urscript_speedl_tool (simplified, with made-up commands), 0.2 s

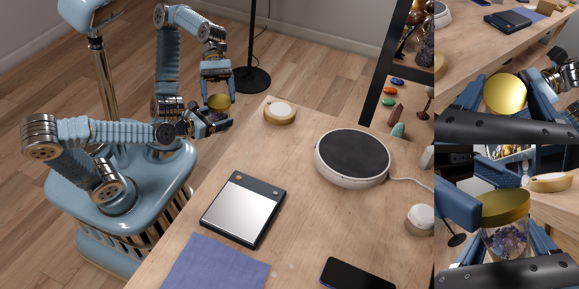R 19 882 1021, 79 17 58, 59 0 -81, 70. L 11 812 1015, 11 48 -87, -99 0 -12, 73. Camera 1743, 0 70 71, 100 -1 0

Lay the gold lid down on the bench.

right: speedl(in_tool([0.000, 0.000, 0.000, 0.00, 0.00, 0.00]), a=5)
right: rq_move(91)
left: speedl(in_tool([0.031, -0.001, -0.018, 0.00, 0.00, 0.00]), a=5)
left: rq_move(83)
